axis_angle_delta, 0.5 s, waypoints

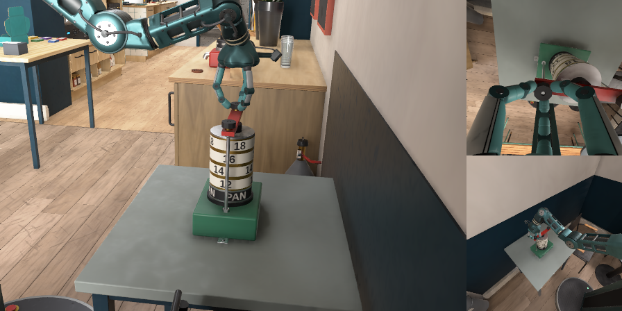R 629 -66 280, 0 0 -100, -59 -81 0, 28, tips 0 -24 152, 18 11 152, -18 11 153. Base. Camera 452 -1144 561, 15 92 -36, 99 -15 4

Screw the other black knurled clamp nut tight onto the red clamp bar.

position: 0.1 0.1 1.9; rotation: 0.00 -0.02 -1.00 5.4; gripper: 6.2; thumb: 0.0 -1.7 0.0; index: 1.7 1.0 0.0; middle: -1.8 1.0 -0.1
